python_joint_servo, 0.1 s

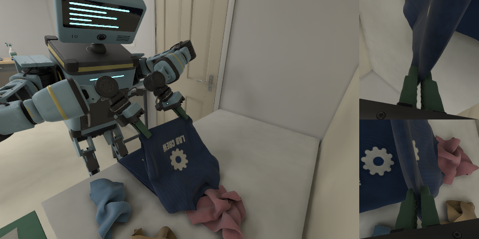R joints 105 38 -74 116 -115 73 -18, 524 -66 1034, 47 38 -80, 86 0 50, 8. L joints 139 20 -115 109 -102 95 3, 519 157 1033, 44 47 -77, -87 -1 -50, 7. Torso joints 435. Base. Camera 959 -394 1353, -58 69 -43, 75 66 4
right.servo_j([1.830, 0.657, -1.300, 2.031, -1.999, 1.274, -0.307])
right.gripper.move(0.008)
left.servo_j([2.419, 0.349, -2.004, 1.903, -1.780, 1.651, 0.050])
left.gripper.move(0.007)
torso.move(0.435)
base.move(0.000, 0.000, 0.000)

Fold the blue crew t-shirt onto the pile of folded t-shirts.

right.servo_j([1.786, 0.680, -1.318, 2.102, -2.044, 1.269, -0.257])
right.gripper.move(0.004)
left.servo_j([2.389, 0.346, -2.018, 1.974, -1.799, 1.656, 0.132])
